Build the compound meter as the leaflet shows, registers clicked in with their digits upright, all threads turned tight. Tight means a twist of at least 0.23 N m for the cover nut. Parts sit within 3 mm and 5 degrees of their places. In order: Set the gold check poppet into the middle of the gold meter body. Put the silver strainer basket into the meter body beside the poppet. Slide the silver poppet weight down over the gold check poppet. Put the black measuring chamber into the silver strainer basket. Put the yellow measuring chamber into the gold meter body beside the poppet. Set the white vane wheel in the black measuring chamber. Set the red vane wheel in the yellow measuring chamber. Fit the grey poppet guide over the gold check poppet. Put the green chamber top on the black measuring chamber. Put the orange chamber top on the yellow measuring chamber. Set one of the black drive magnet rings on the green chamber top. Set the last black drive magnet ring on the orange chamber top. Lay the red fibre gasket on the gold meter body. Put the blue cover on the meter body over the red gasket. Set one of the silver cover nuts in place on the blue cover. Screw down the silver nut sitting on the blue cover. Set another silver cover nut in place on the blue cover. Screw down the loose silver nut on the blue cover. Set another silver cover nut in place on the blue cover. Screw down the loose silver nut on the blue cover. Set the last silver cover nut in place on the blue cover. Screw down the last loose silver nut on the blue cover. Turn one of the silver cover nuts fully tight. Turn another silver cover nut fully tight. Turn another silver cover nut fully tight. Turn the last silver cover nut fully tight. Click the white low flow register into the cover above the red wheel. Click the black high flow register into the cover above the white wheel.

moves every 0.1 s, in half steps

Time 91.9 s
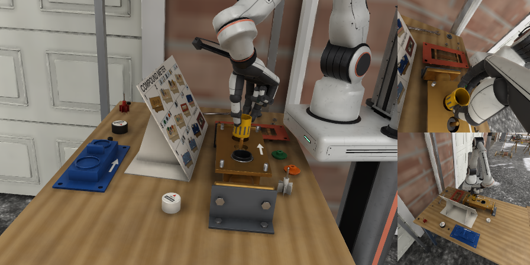C523 R536586483499600501561500580040t521535676i534597678m508596678r485561579l469560573e591464501

hold
R502498502
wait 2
R500498502
hold
R500498504
hold
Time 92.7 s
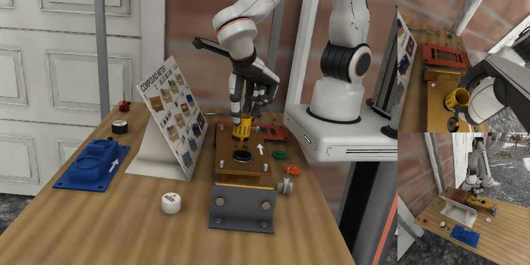C523 R536586483499600500561500580040t521535676i534597678m508596678r485561579l469560573e592464501

hold
hold
R500502500500502498500
R496506500504502496500
R496508500504500494500
R498508500
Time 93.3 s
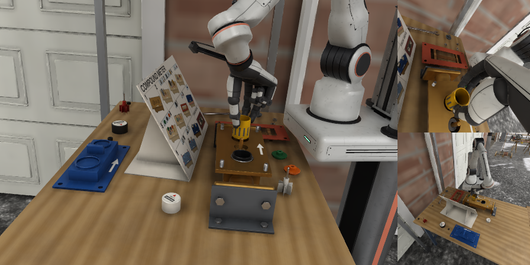C523 R536587483502600502561497579040t521535676i534597678m508596678r485561579l469560573e589465499

R500508502
R502506502
R502504502
R502504502
R502506502
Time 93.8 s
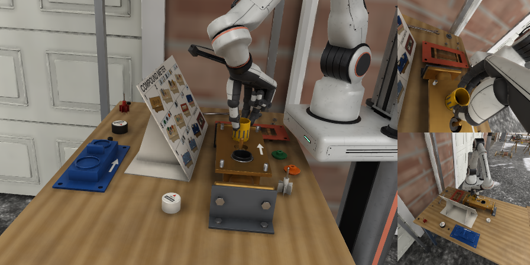C523 R536589483502600502561497579040t521535676i534597678m508596678r485561579l469560573e588466499

R502508502
R500508502
R500510502
R500510502
R502510502
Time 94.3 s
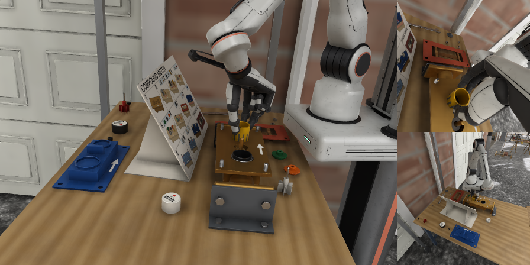C523 R536592483502600502561497579040t521535676i534597678m508596678r485561579l469560573e586466498

R502508502
R502508502
R500510502
R500510502
R502510502
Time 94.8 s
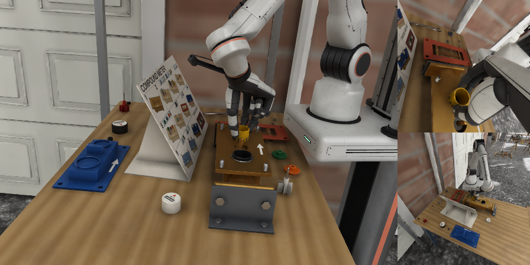C523 R536595483503600502561497579040t521535676i534597678m508596678r485561579l469560573e585467497

R502510502
R500510502
R500508502
R502508502
R502510502
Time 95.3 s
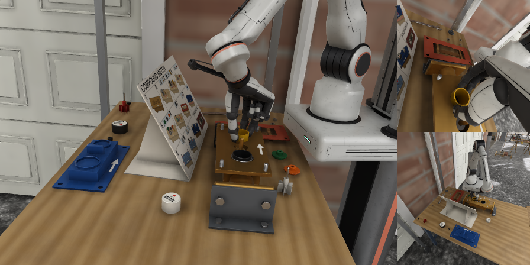C523 R536598483502600502561497579040t521536676i534598678m508597678r485561579l469560573e583468496

R502508502t501515497m501492498
R502498502
hold
hold
hold
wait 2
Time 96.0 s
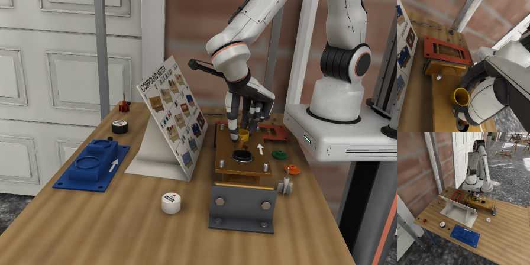C523 R536598483502600502561497579041t521535676i534598678m509597678r485561579l469560573e583468496

Rt501508499i499496499m500496499
Rt499500500i500499500m500499500
Rt500499500i500501500m500501500
R500500502t500499500i500502500m500502500
Rt500498500i500503500m500502500
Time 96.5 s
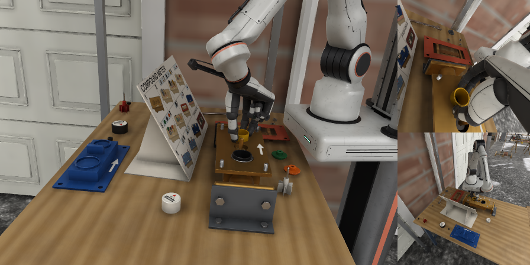C523 R536598483502600502561497579044t521534677i534600678m509599679r485561579l469560573e583468496

Rt500497500i500503500m500503500
Rt500494500i500505500m500507499r500498505l501497503
Rt501493500i500503500m500505499l500498504
Rt501494500r500498510l501497508
Rt501495500r500498507l501499504
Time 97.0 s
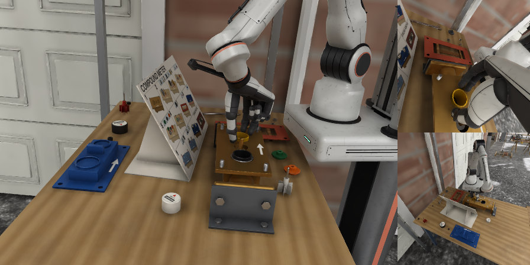C523 R536598483502600502561497579056t521527676i534604678m509605678r486558587l469557579e583468496

R502488502r500500505l501500502
R502468502t500498500r500500503l501500502
R504450500500500502500t500502500r500500503
R506444498t500504500
R514454494498500502500r500499502l500500502
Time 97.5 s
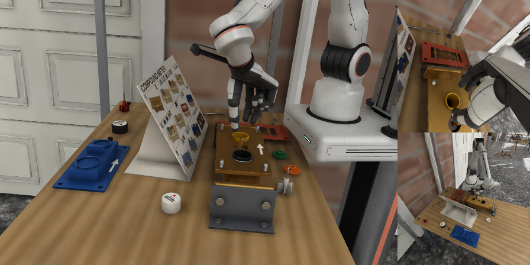C523 R537588482501600501561498579056t522527676i534604678m509605678r486558592l469556582e589465499

R520474490498500504500l500500502
R518492490498500502500
Rl501499502
R502498500
hold
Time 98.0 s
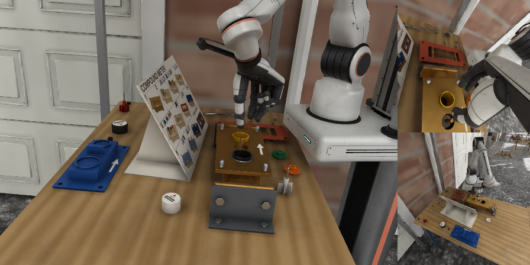C523 R539585480500600500561500579055t522529676i534604678m509605678r486557593l470555585e592464501

hold
Rt499499501i499502501m499498500
Rt499490502i497513502m498488495
Rt499474502i494529502m498469471
Rt500463499i493537498m500460444
Rt501466497i492530496m501472437
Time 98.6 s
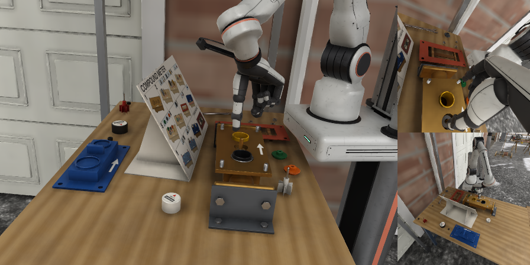C523 R539585480500600500561500579083t521498678i527638679m507566635r486557593l470555585e592464501

Ri493516496m502489459
Rt500492498m501498487
Rm500500496
hold
R504498500t500510502i500495502
R508494496500498500500t500511502i500489502
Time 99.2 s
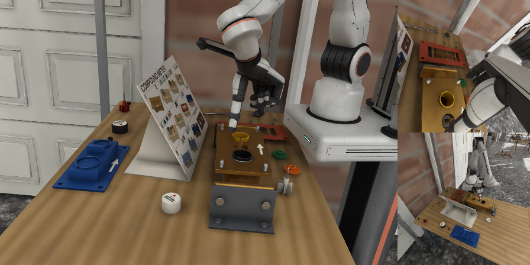C523 R539585480500600500561500579099t521484675i522648676m509562606r486557593l470555585e593464501

R510492492500496500500t500511501i500489502
R510492492500496500500t500510499i500490500
R510492492500496500500t500509500i500489500
R510490492500496500500t500510500i500490500
R512492490500496500500t500512500i500489500
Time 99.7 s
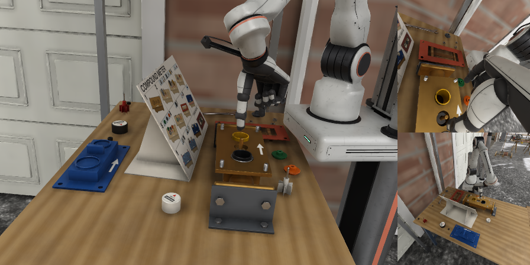C523 R542583477500600501558499582070t521504677i522628678m509562606r486557593l470555585e595463501

R516496486500494500500t500510500i500489500
R518498482500490500500t500510500i500490500
R520498482498490500500t500510500i500489500
R520498482498490500500t500509500i500489500
R522498482500490500500t500509500i500488500
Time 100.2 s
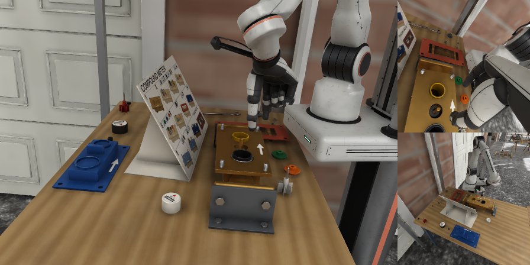C523 R546583472500600500552500586047t521519677i522613678m509562606r486557593l470555585e597463500

R522500482500490500500t500509500i500488500
R520502482500490500500t500510500i500487500
R518502482498490498500t500510500i500487500
R518502482498490498500t500511500i500487500
R520502484500490500500t500511500i500493500
